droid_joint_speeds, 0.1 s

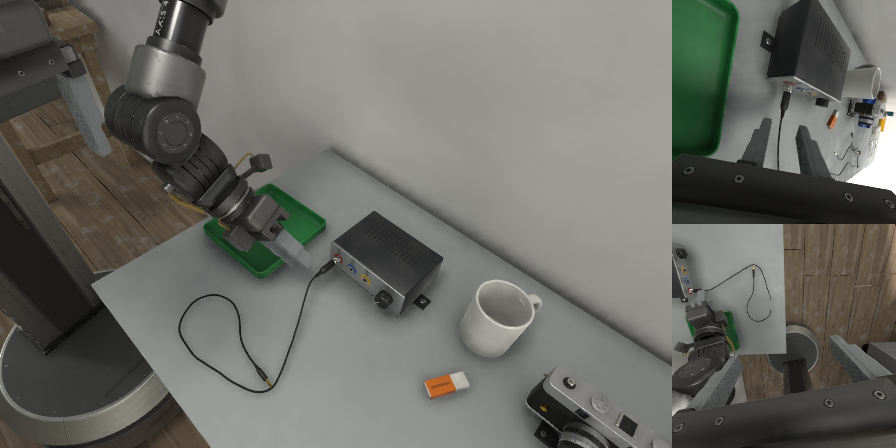R joints 147 -6 -140 86 -33 60 -172, 526 -40 347, 0 0 -100, 0 -100 0, 110. L joints 107 6 -135 105 -64 -33 96, 619 184 74, 65 23 -72, 76 -15 64, 32. Torso joints 681. Camera 854 -120 565, -34 59 -73, 84 54 5

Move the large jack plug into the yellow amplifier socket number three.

[0.02, 0.03, 0.00, 0.03, 0.00, 0.00, -0.01, 0.00, -0.34, 0.61, 0.36, -0.27, 0.45, -0.19, -1.13, 0.71, -0.006]
